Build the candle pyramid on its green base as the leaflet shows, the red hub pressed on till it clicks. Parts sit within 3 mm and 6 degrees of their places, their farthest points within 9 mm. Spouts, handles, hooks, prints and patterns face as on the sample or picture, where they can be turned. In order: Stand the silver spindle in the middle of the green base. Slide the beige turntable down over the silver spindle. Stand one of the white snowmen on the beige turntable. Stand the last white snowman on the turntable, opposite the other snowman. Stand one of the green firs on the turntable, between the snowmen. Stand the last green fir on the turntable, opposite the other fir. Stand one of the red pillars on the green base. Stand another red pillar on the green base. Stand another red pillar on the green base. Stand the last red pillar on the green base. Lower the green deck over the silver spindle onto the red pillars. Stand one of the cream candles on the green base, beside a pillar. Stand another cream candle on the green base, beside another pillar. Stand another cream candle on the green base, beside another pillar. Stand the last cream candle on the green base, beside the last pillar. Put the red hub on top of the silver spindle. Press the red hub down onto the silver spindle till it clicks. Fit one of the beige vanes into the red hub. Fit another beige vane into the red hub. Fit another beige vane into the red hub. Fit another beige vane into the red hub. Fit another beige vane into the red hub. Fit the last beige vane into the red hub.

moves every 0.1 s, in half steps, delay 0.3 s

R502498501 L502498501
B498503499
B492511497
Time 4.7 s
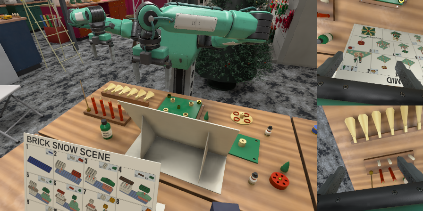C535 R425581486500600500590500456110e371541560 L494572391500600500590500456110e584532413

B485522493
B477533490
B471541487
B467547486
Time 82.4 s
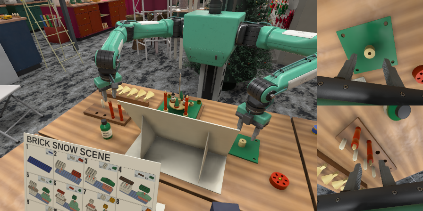C535 R440611430484597520422501437036e454552512 L589631382500600500559500419054e674554417

R494540513500476500500
R490552514500484500500
R492546513500492500500
R494532509
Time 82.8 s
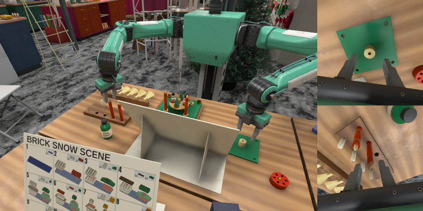C535 R439616431482597517431500427036e452554515 L589631382499600500559500419054e674554417

R496516505
R498508504500500500464e506500494
hold
hold
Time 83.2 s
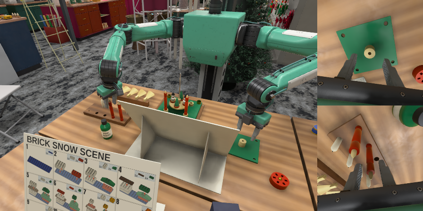C535 R438623432481597517434500425036e450557516 L589631382500600500559500419054e674554417

hold
R499492503
R499468503
R503440505
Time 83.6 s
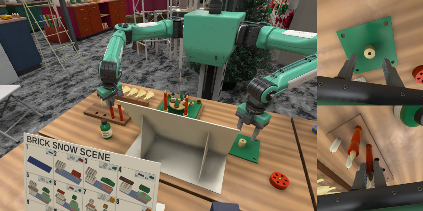C535 R438624432481597517434500425014e451557516 L589631382500600500559500419054e674554417

R513412516500496500500
R524400530500494500500
R543408541499492498500
R564426547499492498500
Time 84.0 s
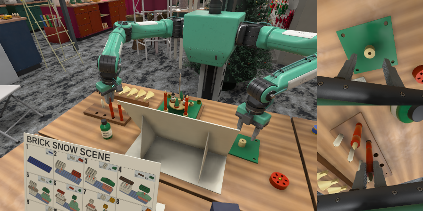C535 R438613433481597517435500424014e450551518 L589631382500600500559500419054e674554417

R592450553500492500500
R616466553500492500500
R628478553502492499500
R634486551502494499500
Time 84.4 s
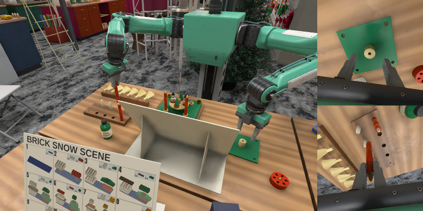C535 R452597442480597514440499420014e446542527 L589631382500600500559500419054e674554417

R634492549502494499500e513484484
R636496548502494499500e520482475
R636500548502494499500e525486465
R635502546502494499500e529490457
